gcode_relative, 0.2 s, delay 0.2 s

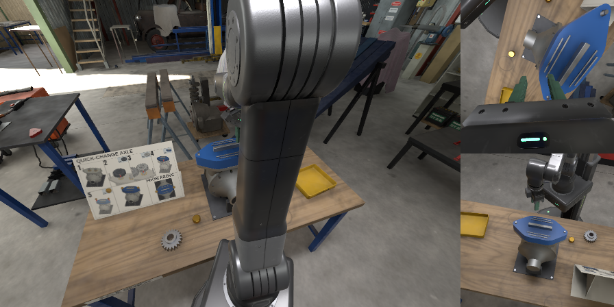R 439 115 376, 0 0 -100, 45 89 0, 40. Camera -89 22 793, 72 20 -67, 27 -96 0

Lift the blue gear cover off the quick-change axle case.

G91 G1 X12.9 Y26.4 Z-17.7 A0.2 B-0.1 C-9.8 S39.9
